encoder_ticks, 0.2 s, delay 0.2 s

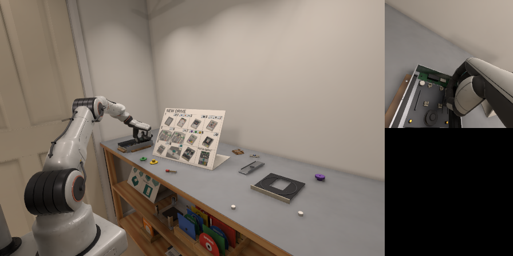R joints -39 51 52 -63 80 62, 747 387 19, 4 -2 -100, 84 -54 4, 0, tips 24 58 153, 27 74 155, 9 64 89, -15 61 80, -31 60 72. Torso joints 355. Base. Camera -138 -609 419, 81 54 -23, 54 -84 -7
1606,2633,2644,1328,2953,2758,0,24,58,153,27,74,155,9,64,89,-15,61,80,-31,60,72,355,0,0,2048

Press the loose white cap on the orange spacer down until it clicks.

1606,2633,2630,1327,2974,2736,0,25,64,151,28,67,153,9,64,89,-15,61,79,-31,59,73,355,0,0,2048
